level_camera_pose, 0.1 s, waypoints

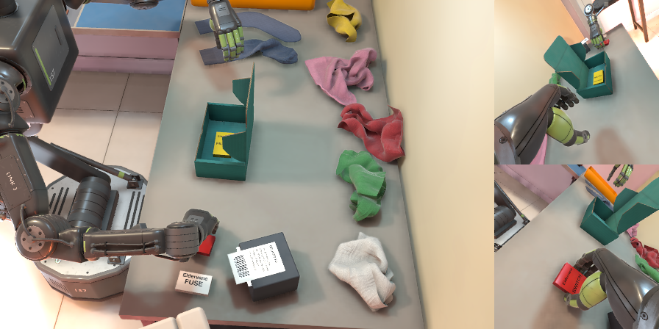R -125 1078 589, 0 100 0, 18 0 98, 47, tips 16 13 124, 21 76 125, 4 75 125, -13 74 122, -28 72 109. L -65 941 1138, 7 99 -15, -37 17 91, 60, tips 15 -9 125, 21 -85 125, 4 -85 126, -13 -84 122, -27 -87 110. Base. Camera 1853, 0 79 61, 100 0 0
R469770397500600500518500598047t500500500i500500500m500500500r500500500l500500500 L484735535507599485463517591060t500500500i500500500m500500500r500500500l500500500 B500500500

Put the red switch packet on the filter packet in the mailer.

R469768397500600500518500598032t500513498i500495499m500494499r501498499 L484735535507599485463517591061m500501499
